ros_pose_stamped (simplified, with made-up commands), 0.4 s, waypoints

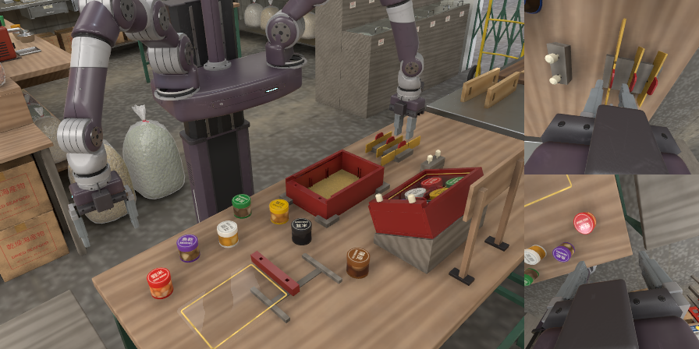R 398 -503 170, 0 0 -100, 0 -100 0, 94. L 351 436 86, 0 -1 -100, -99 -15 0, 32. Base. Camera 1206 -576 731, -74 42 -52, 52 85 -7
right_pose: {position: {x: 0.3981, y: -0.5031, z: 0.1697}, orientation: {x: -1.000, y: 0.000, z: 0.001, w: 0.000}}
right_gripper: {position: 0.0940}
left_pose: {position: {x: 0.3506, y: 0.4358, z: 0.0864}, orientation: {x: 0.759, y: -0.652, z: 0.001, w: 0.003}}
left_gripper: {position: 0.0316}
base: {forward: 0.0000, left: 0.0000, turn_left: 0.000}

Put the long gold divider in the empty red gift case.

right_pose: {position: {x: 0.3982, y: -0.5029, z: 0.1697}, orientation: {x: -1.000, y: 0.000, z: 0.001, w: 0.000}}
left_pose: {position: {x: 0.3486, y: 0.4337, z: 0.0440}, orientation: {x: 0.755, y: -0.655, z: 0.003, w: 0.001}}
base: {forward: 0.0001, left: -0.0001, turn_left: 0.000}
